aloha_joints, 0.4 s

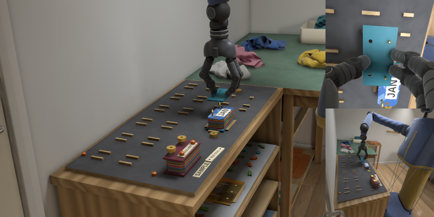R joints 106 39 -118 123 -70 2 -21, 620 -183 103, -2 -1 -100, -98 -21 2, 34, tips 0 -28 177, 15 28 178, -15 28 178. Torso joints 704. Base. Camera -188 1099 617, 60 -72 -36, -78 -62 -6
[1.847, 0.675, -2.053, 2.139, -1.214, 0.033, -0.367, 0.22, 0.000, -0.028, 0.177, 0.015, 0.028, 0.178, -0.015, 0.028, 0.178, 0.704, 0.000, 0.000, 0.000]

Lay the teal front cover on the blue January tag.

[1.830, 0.549, -2.006, 2.212, -1.213, 0.025, -0.168, 0.12, 0.000, -0.017, 0.173, 0.015, 0.020, 0.176, -0.015, 0.017, 0.175, 0.703, 0.000, 0.000, 0.000]
